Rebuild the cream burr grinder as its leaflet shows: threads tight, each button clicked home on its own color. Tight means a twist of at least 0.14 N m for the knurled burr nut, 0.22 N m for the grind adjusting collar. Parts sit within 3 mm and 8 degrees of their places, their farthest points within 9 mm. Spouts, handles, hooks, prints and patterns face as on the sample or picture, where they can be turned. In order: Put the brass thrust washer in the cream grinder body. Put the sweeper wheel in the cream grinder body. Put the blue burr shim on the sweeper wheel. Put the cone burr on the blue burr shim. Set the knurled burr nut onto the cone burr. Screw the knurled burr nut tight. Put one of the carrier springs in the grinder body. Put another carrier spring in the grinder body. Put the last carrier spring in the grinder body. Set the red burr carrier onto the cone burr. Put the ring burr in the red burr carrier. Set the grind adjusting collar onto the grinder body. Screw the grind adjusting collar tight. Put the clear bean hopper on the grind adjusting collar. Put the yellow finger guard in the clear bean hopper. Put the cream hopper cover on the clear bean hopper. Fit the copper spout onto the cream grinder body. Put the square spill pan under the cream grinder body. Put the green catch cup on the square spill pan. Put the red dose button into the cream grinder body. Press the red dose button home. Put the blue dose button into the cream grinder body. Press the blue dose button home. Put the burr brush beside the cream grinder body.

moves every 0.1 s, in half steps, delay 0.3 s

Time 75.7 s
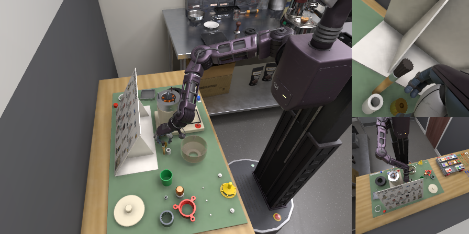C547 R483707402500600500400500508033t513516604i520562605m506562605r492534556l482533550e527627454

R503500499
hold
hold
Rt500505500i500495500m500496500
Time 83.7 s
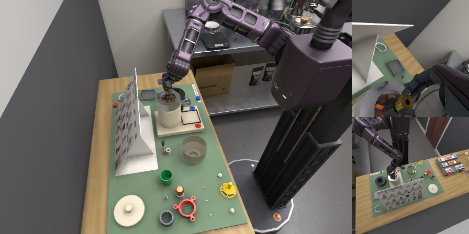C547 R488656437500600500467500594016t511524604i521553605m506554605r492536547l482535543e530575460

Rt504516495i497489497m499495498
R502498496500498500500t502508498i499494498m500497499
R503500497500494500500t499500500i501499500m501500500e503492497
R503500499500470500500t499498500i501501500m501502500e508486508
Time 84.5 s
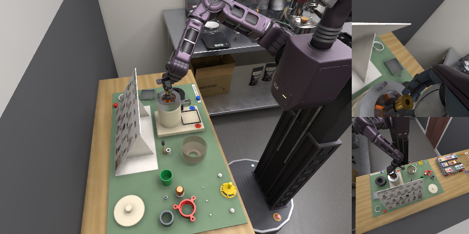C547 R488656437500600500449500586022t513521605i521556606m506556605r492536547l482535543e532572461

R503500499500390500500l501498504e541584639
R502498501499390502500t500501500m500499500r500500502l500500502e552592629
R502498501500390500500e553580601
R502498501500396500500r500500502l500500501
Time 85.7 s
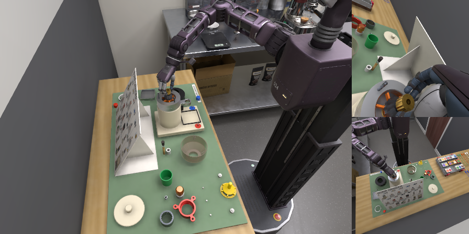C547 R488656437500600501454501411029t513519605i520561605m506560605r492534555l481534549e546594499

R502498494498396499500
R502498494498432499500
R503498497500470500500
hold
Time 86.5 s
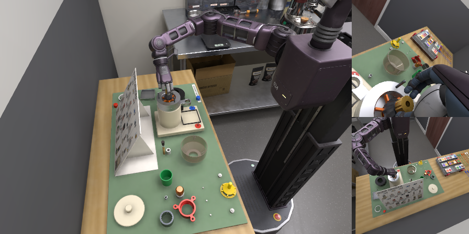C547 R488656437500600500529500404029t513519605i520561605m506560605r492534555l481534549e536602488

R502500501500502500500
Rt500505500m500495500
R503498499500504500500t500500499i500497500m500495500
R503498497499504502500t500498500i500497501m499500500
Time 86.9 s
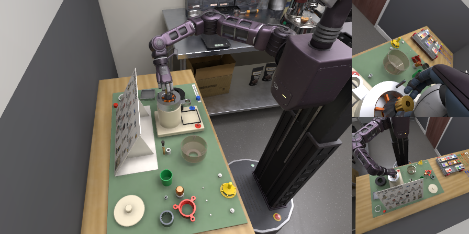C547 R488656437500600500528500404024t513521605i520558605m506557605r492534555l482533550e536602488

R503498497499508502500i500496501e502492505
R503498499500516500500i500495500m500501500
R501498498500530500500i500493500
R502500501502560501500t500505499i500497499m500498499
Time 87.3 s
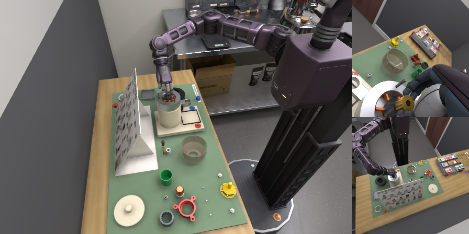C547 R488656437500600500525500403022t513520605i520554606m505555605r492534555l482533550e537602489

R502500501502586501500t501511497i499495498m500495498r500500499l500500498
R502498501499598502500t501514497i498494497m500494498r500500497e545472547
R500498500499596502500t502514496i498492497m500493497l501500498
R500498500499590502500t502515496i498490497m499491497l501500498
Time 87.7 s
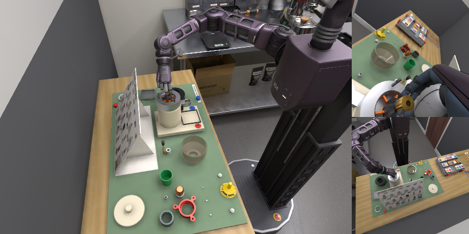C547 R488656437500600501488501401018t512523604i521552606m505555605r492534555l482533550e542599496

R501500498499584502500t502517495i498489496m499490496r500500498e516486513
R503500499499584502500t502519493i498487495m499489495r500500498l500500498e509512510
R502498501500592500500t502520492m500489495r500500498l500500498
R500498500499602502500m500488495r500500498
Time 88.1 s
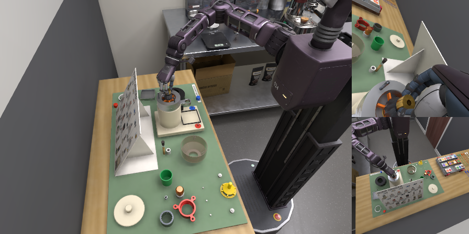C547 R489656437500600501432500426016t513525604i520552605m505555605r492534552l483533547e548593500

R500498500499608502500t502519493r500500498l500501498
R500498500499610502500e456494451
R503498499499608502500e449468430
R503498499499608502500t501517495i497490497m499490496r500501498l500501499e448442413
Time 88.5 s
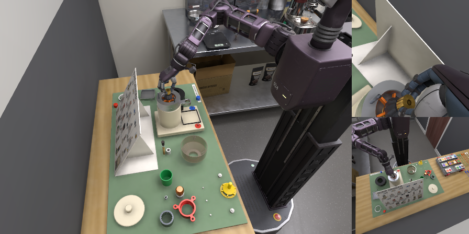C547 R488656437500600500401500485015t513525604i521551605m506555605r492534550l482533545e544596498

R503498499500606500500t501513496i497492497m499492497e453420391
R503496499500606500500e461416377
R504496502502608501500r499501499l500501499e474426373
R504496500502600501500i498491497e482448384
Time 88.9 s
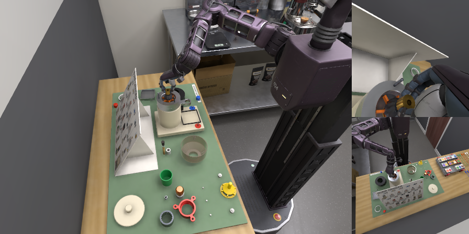C547 R488656437500600499417500555016t513525604i521552605m505555605r492535548l482534543e534586481

R504496500499566502500
R505496498499526502500t501516495i498490497m500491497r500501500
Rt501518494i498489496m500490495
Rt501516495i498490497m500491496
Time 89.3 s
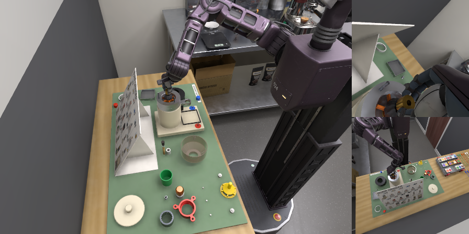C547 R488656437499600500467500594016t513524604i520552605m505555605r491536547l482535543e530575460

R505496498t501519494i498489496m500490496
R503498497500500500500t501520493
hold
Rm499490495
hold
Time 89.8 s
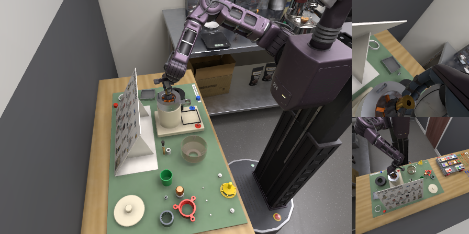C547 R488656437499600500469499595016t513524604i520551605m505554605r491536547l482535543e530575459

R503498499500500500500
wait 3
R505496498500496500500t500514495i499492497m500493497
R507496499500484500500t500504499i500498499m500498499e506486501
R505496498500450500500t500499500i500501500m500501500
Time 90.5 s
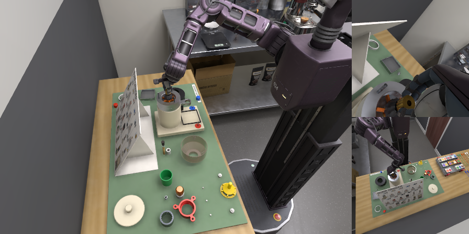C547 R488656437499600500470500595015t513524604i520551605m504554605r491536547l482535543e530576459

R505496498501416498500t500497500i499503500m500503500
R505498498501394498500t499495500i500506500m500505500e526502587
R505500498501390498500t499494500i499508499m500506500r500500503l500499501e530538619
R503500497500388500500t499497500m501503500r500498505l501498505e537570638
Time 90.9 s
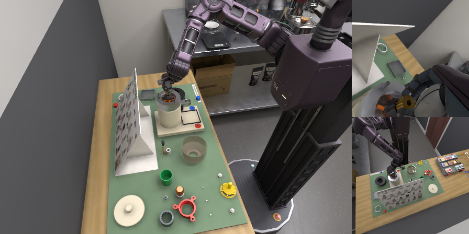C547 R488656437500600500442500581020t513522604i520554606m504556605r491536547l482535543e532572463

R500500500500390500500i500503500r500499503l500499503e546586631
R500498500500390500500i500500501r500499504l500499505e553588614
R502498501500390500500r500499504
R502498501499398502500l501499503
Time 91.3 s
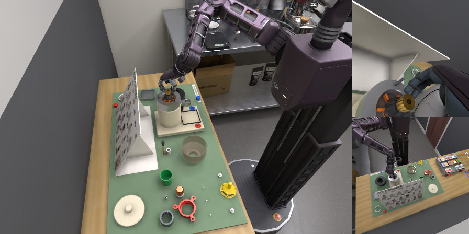C547 R488656437501600500402501518030t512518604i520561605m505560605r492535551l482534546e539583487

R503500499498408499500r500500502l501500501
R501500498498416499500r500500501l501500501
R499498497500418500500l500500501e503522508
R499498497500420500500
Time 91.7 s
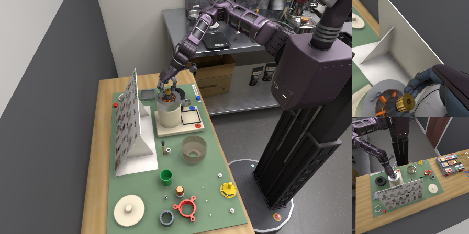C547 R489656437500600501414501450030t512518604i520561606m505560605r492534555l482533549e547591499

R501500498500414500500
R503500497500406500500
R503500497500398500500
R502498494498394499500e452524445
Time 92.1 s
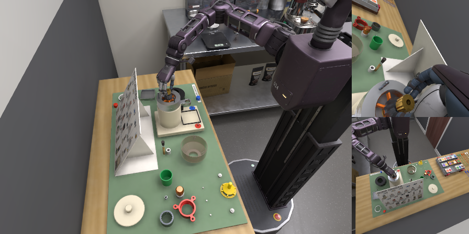C547 R488656437500600501454501411030t512518604i520561606m505560605r492534555l482533550e546596499

R502498494498410499500
R502498496499448502500
hold
R504498500
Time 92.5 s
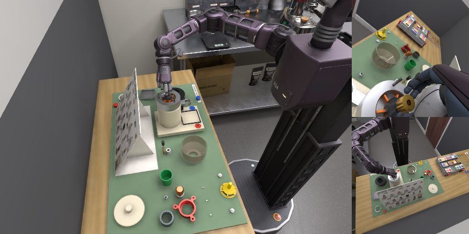C547 R488656437500600500520500402030t512518604i520561606m505560605r492534555l482533550e537601490

R504498500500500500500
hold
hold
Rt500504500i500494499m500496500
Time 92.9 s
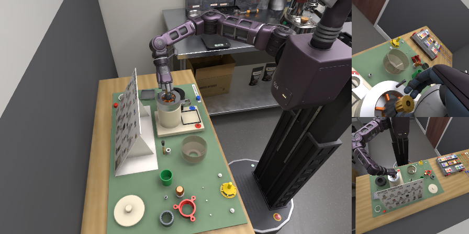C547 R488656437499600500528500404030t512518604i520561606m505560605r492534555l482533550e537602489

R503498499502502501500
R503498499502504501500i500494500m500496501
R503498499500504500500t500503500i500496500m500496500
R503498499500504500500t500503500i500496500m500495500
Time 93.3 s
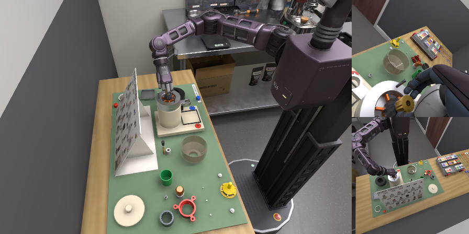C547 R488656437499600500528500404023t512521604i520556605m505557605r492534555l482533550e537602488

R503500499500506500500t500499500i500499500m500495500
R503500499500516500500t501504499i500497499m500498499
R502500501500530500500t502514496i499493498m500494497r500500498l500500498
R502500501500560500500t503523492i498490496m499491495l501500498e533488540
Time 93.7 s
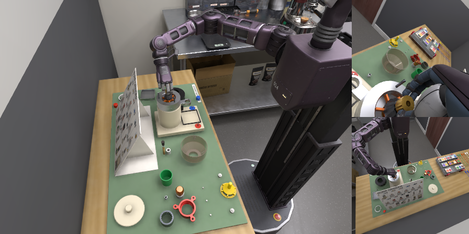C547 R488656437500600500525500403020t512521604i520553606m505554606r492534555l482533550e537602489

R502498501502586501500t503520494r500500497
R503498499499598502500t502520494i498489497m499490496l501501498
R501498498499596502500t502520493i498488496m500489495r500500498e536462533
R500498500499590502500r500500498l500500498
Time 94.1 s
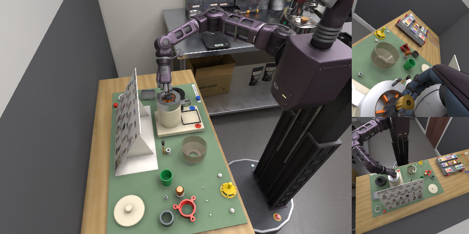C547 R488656437500600501488501401016t512524603i520553605m505554605r492534553l482533548e542600496

R503500499500584500500r500500498l500500498e515476511
R503500499500582500500e509510510
R503500499500590500500r500500498l500500498e498528504
R502498501499602502500
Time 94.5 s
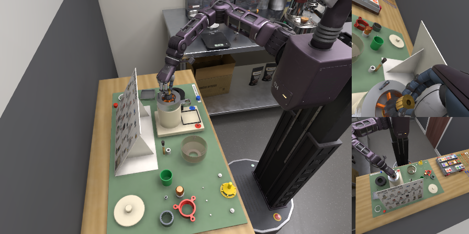C547 R488656437500600501432500427016t512525604i520553605m505554605r492534551l482533546e548593500

R500498500499608502500
R501498498499610502500t503519493r500501498l500501499e456486451
R503498499500608500500e447454425
R503498499500608500500e447430406
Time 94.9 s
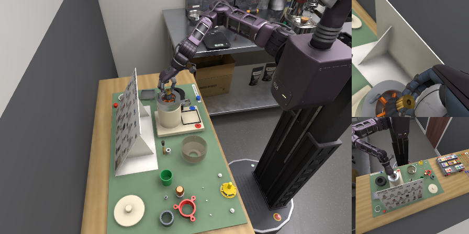C547 R488656437500600500401500484016t512525604i520553605m505554605r492534549l482533544e545597498

R503498499502606501500e452424393
R503498499502608501500e461420377
R503496499499606502500e473430375
R503496499499600502500e483448386
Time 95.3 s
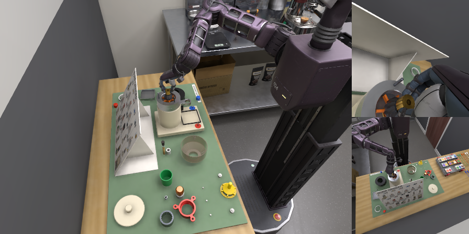C547 R488656437500600500417500556016t512525604i520553605m505554605r492535548l482534543e534586480

R503496499499566502500
hold
R504496500500504500500
Rt503516495i498490497m500491497r500501499l500501499
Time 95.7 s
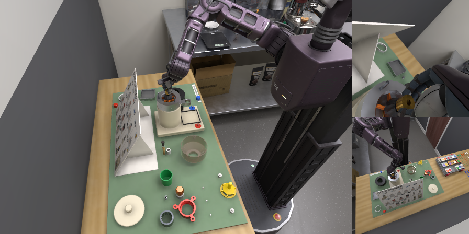C547 R488656437499600500467500594016t512525604i520553605m505554605r492535548l482534543e530575460

Rt503519493i498489496m500491496
R503496497500498500500t501510497i499494498m500495498e501492494
R503496497500494500500t499500500i500499500m500499500r500499501l500499501e502488490
R503496497500472500500t500498500i500502500m500502500e509482504
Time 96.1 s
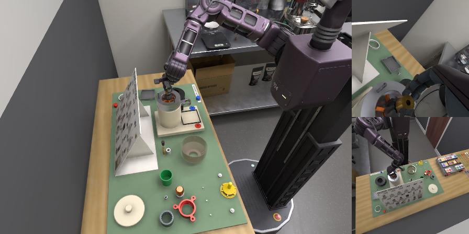C547 R488656437499600500469500595016t513524604i520553605m505554605r492535547l482535543e530575459

R503498497502432501500t500496500i500504500m500504500
R503498497501402498500t500496500i500504500m500504500
R505500498501390498500i500505500m500503500e526520607
R504500500500390500500r500500503l500500501e531560635
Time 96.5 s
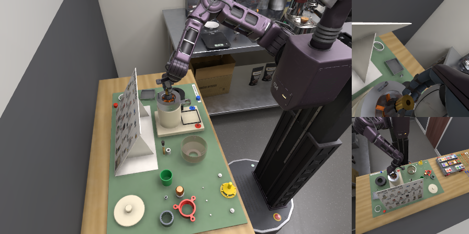C547 R488656437499600500450500586021t513522604i520555605m505556605r492534548l481534543e532572461

R502500501500390500500m500501500r500499503l501499505e540586641
R500500500500390500500e551588626
R501500498500390500500r500500504l500500503e553580601
R503500499500394500500l500500501
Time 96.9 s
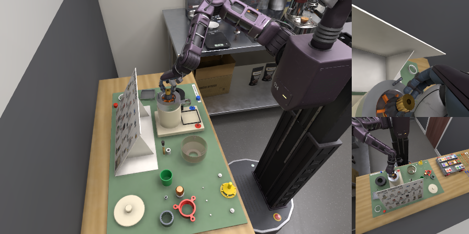C547 R489656437500600500404500527028t512519604i520560605m505559605r492534550l482534545e538581484

R502498501500404500500l500500501
R500498500498412499500r500500502
R500500500498418499500l500500501
R498500499500420500500
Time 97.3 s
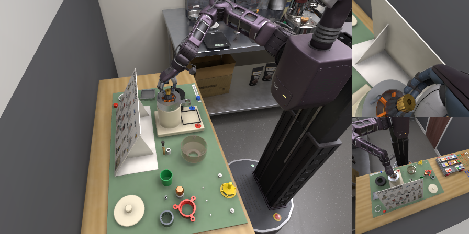C547 R489656437500600501410501456028t512519604i520560605m505560605r492534554l482533548e547591499

R501500498500418500500
R503498497500410500500l501500501
R503498497500402500500
R502498494500394500500
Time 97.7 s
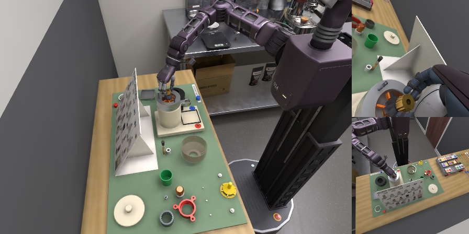C547 R488656437500600501447501415028t512519604i520560605m505560605r492534555l482533549e546594499

R502500494498396499500
R502498494498428499500e462512451
R503498497500468500500
hold
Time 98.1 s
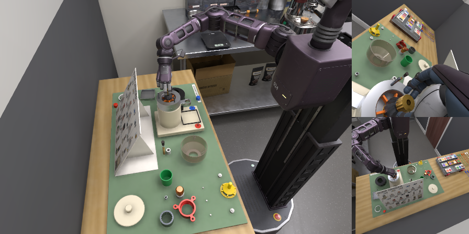C547 R488656437500600500514500401028t512519604i520560605m505560605r492534555l483533550e538601491

hold
hold
hold
R501500498
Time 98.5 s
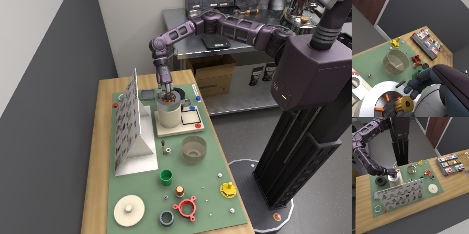C547 R488656437500600500528500404028t512519604i520560605m505560605r492534555l483533550e536601488

hold
R502500501
R503500499
hold
hold
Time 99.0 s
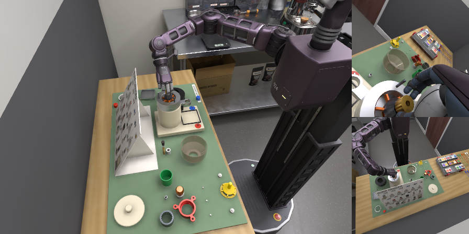C547 R488656437500600500528500404028t512519604i520560605m505560605r492534555l483533550e536601488

Rt500504500i500495500m500495500
R503498499500502500500
Ri499494500m500495500
R502498501499504502500t500503501i499494500m500495500
R503498499499504502500t500499501i500494500m500499500
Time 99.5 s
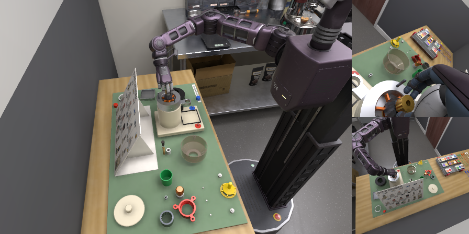C547 R488656437500600500528500404024t512520604i520558605m505557605r492534555l483533550e536601488

R503500499500506500500t501504499i500497499m500497499
R501500498500516500500t502514496i499494498m500493497r500500498l500500498
R500500500500530500500t502521492i498491496m500491495
R502498501500560500500t502519493r500500497l500500498
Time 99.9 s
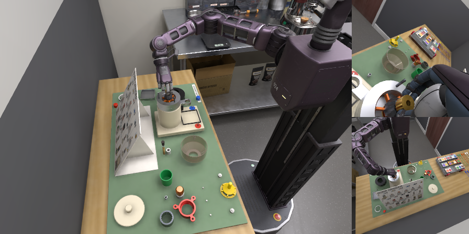C547 R488656437499600500525500403020t512521605i520553606m505554606r492534555l483533550e537601489

R503498499502586501500t502520493i498488496m500490496l500500498e541478548
R503498499499596502500t503520493i498487496m500489496r500500498
R503498499499594502500t503522492i497486495m499487495r500500498l500500498e536460533
R503498499499588502500r500500498
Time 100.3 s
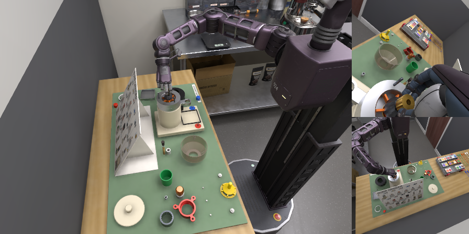C547 R488656437500600500496500400017t512524604i520554605m505554605r492534553l482533548e542600496

R503498499500582500500t504522492r500500498l500500498e515480511
R503500499500580500500r499500498e509512510
R502500501500588500500e498528504
R502498501499600502500m501489495r500501498l500501498
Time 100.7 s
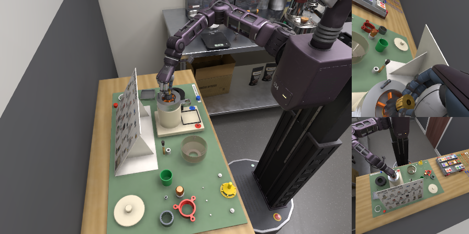C547 R488656437500600500438500422016t512524604i520553605m504553605r492534550l482533546e547593500

R503498499499608502500
R503498499499608502500e458486451
R503498497500608500500e447466430
R502498496500608500500t503522492r499501499l500501499e445440409
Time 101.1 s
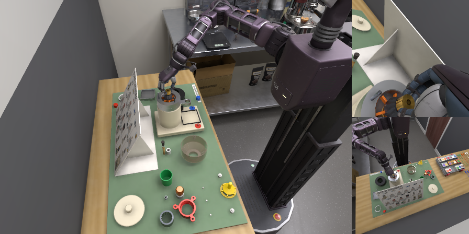C547 R488657437500600500404500474016t512524604i519554605m505553605r492534548l482534544e545597498

R502498496501608498500e449424391
R503498497503606499500e459416376
R503498499503608499500e471422370
R503496499502604501500e480444378
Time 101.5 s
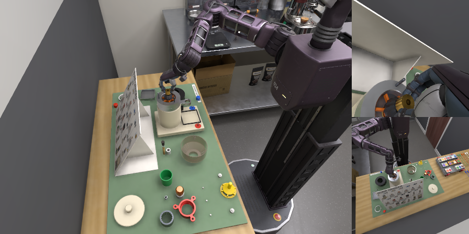C547 R488657437500600499411500545016t512524604i519553605m505553605r492535547l482535543e535587482

R503496497502572501500
hold
R503496499500508500500e500494489
Rt504520493i499488496m499490496r500501500
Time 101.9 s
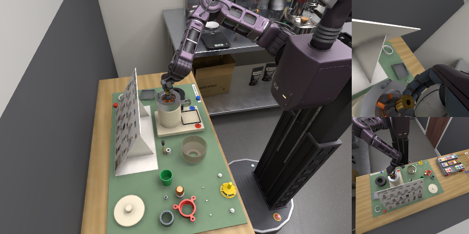C547 R488657437499600500466499594016t511524604i519553605m505553605r491535547l482535542e530576460

R502496496500500500500t503516495i499490497m499492497
hold
hold
R503496497500496500500t502509498i499494499m500495499
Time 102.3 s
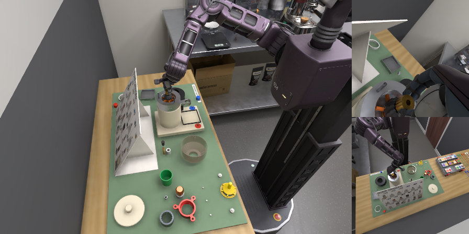C547 R488657437499600500469500595016t512524604i520553605m505553605r491536547l482535542e530575459

R503496497500488500500t500501500i500499500m500499500e504488500
R503498497500454500500t500498500i500502500m500502500
R503498497500416500500t500497499i500504499m500504499
R503498499500394500500t500495499i500506499m500506499r500500501l500500501e527500585
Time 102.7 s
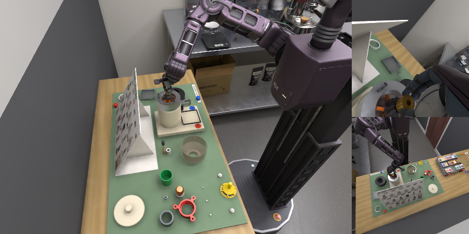C547 R488657437500600500467500594017t512523604i520554606m504553606r491536547l482535542e530574459

R503500499501390498500t501496500m501506499r500499504l500499503e530538619
R503502497501390498500t501498501m501503500r500497504l501498505e535574637
R503500499500390500500r500498505l500499503e546588633
R502500501499390502500r500500503l501498503e552586612
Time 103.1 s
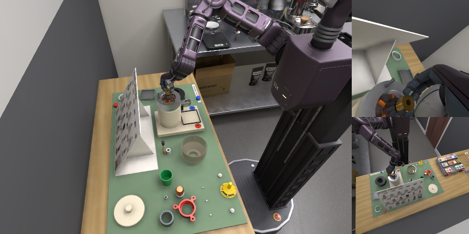C547 R488656437500600500421500561026t512519604i520559605m504558605r491536547l481535543e535575474

R502500501500392500500r500500503l501499502e551564585
R502500501500402500500l501499502
R503500499498410499500r500500502
R501500498498416499500l500500501
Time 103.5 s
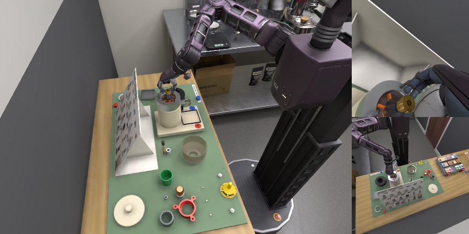C547 R488657437500600500401500488030t512518605i520561605m505560605r491534553l482533547e544590496

R500498500500418500500r500500501
R500498500500420500500l500500501
R501500498500414500500
R502500496500406500500
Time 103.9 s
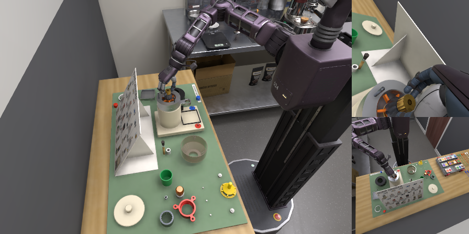C547 R488657437500600500426500433029t512518605i520561605m505560605r492534555l482532549e547592500

R503498497500398500500
R504498495500392500500
R502498494498408499500e453516441
R502500494498448499500
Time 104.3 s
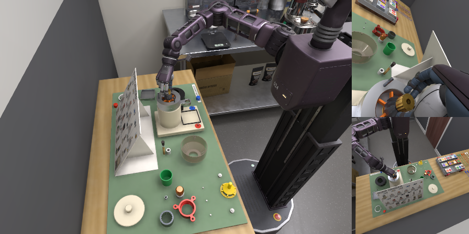C547 R488657437500600501478501403029t512518605i520561605m505560605r492534555l482532550e542599496

R503498499
hold
hold
hold
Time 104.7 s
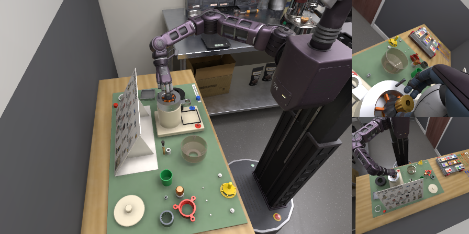C547 R488656436500600499528499404029t512518605i520561605m505560605r492534555l482532550e536602488

hold
Rt500505500i500496500m500495500
R503498499502502501500
Rt500505500i500496500m500495500
